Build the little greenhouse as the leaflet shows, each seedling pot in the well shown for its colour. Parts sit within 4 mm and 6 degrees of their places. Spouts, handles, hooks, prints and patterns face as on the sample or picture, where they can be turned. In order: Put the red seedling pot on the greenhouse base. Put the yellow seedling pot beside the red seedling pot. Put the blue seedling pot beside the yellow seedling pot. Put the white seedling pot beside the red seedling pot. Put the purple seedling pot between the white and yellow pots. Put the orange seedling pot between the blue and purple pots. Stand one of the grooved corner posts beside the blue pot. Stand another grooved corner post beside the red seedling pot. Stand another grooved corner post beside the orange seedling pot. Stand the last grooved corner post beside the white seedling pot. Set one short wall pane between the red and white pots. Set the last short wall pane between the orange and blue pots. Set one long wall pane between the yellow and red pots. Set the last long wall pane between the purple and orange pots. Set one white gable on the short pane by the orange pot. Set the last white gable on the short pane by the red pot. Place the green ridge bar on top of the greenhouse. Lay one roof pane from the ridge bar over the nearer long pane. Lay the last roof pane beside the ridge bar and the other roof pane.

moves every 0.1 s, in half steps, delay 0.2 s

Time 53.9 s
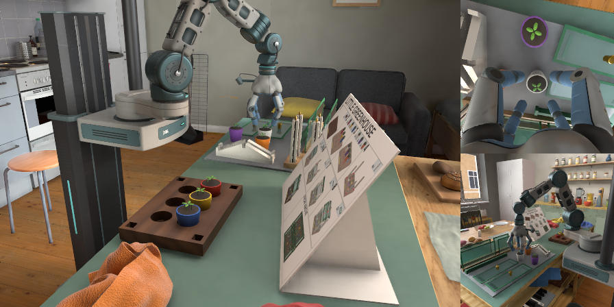C521 R532587569500600500580500560070t500455658i544500657m500544657r455500657e482481538

hold
hold
R500512500
R500526500
R500540500
R501546498e518518509
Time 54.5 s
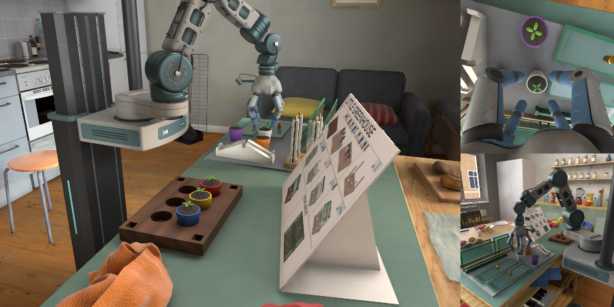C521 R532588569501600500580500560070t500455658i544500657m500544657r455500657e482481538

R500540497e515522503
R498528499e511512505
R500514500e506504505
hold
R500500500
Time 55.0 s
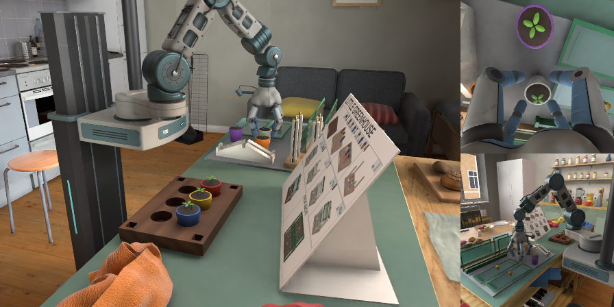C521 R532598569500600500580500560070t500455658i544500657m500544657r455500657e486485540

Rt500506500i496500500m500495500r505500500
hold
Rt500506500i496500500m500495500r505500500
Rt500506500i496500500m500495500r505500500
Rt500506500i496500500m500495500r505500500
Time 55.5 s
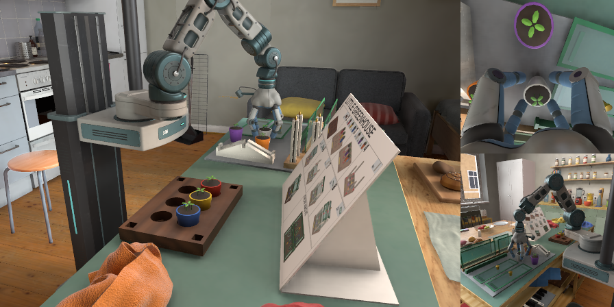C521 R532599569501600500580500560063t500460658i542500657m500541657r458500657e486485540

Rt500506500i496500500m500495500r505500500
Rt500506500i496500500m500495500r505500500
Rt500506499i496500500m500495500r505500500
Rt500501499i496500500m500499500r505500500
Ri496500501r500500499
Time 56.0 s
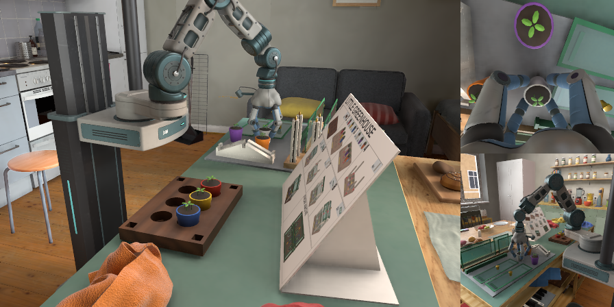C521 R532599569501600500580500560048t500468658i537500657m500535657r465500657e486485540

Ri496500501r499500500
Rt500502500i499500500m500496499r503500499
Rt500505498i495500497m500491497r509500497
Rt500508497i490500495m500487495r514500495
Rt500509497i488500495m500486495r514500495
Rr513500496
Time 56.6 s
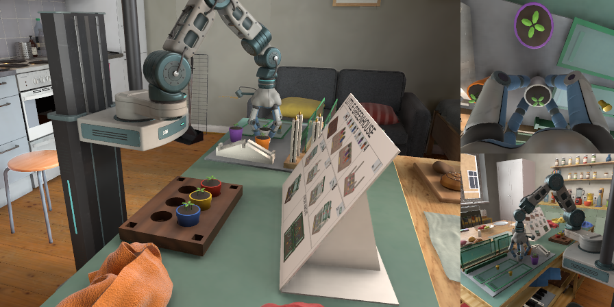C521 R532599569501600500580500560047t500469657i533500658m500534658r467500657e486485540

hold
hold
R500484500
R498464499502502501500
R496444492
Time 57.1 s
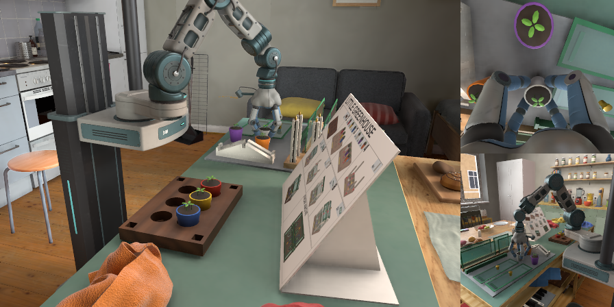C521 R532599569501600500580500560045t500470657i532500657m500533657r468500657e486485540

R490434483
R483434470
R476440455499502502500
R466452438
R458462425499502502500
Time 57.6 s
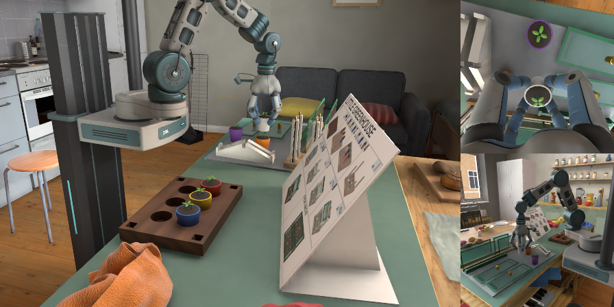C521 R530585566500600501581499559045t500470657i532500657m500533657r468500657e478480534

R452472413500504500500
R447482404500504500500
R445492400500504500500
R446496398499504502500
R446500398499504502500
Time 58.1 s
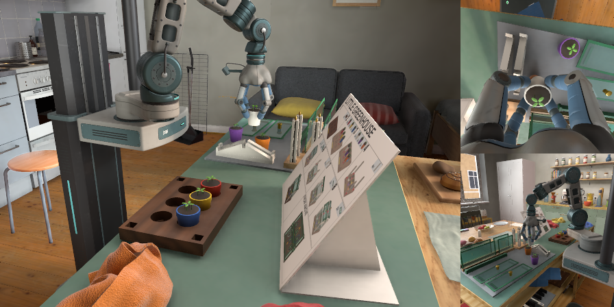C521 R519576545500600500582499557045t500470657i532500657m500533657r468500657e461474520

R446502398499504502500
R446502398499506502500
R447502397
R449504398500504500500
R447506397498506499500
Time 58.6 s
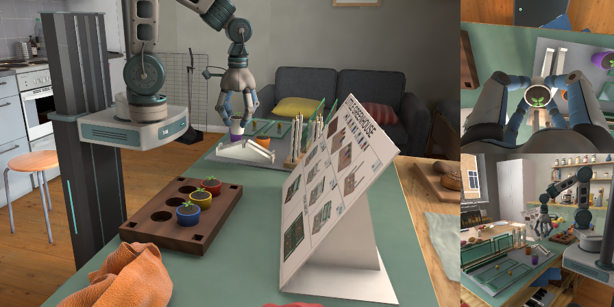C521 R505576518500600501585500553045t500470657i532500657m500533657r468500657e444473510

R447508397497506500500
R450508396499504502500
R451508397499504502500
R451510394
R450514396498504499500e490504470
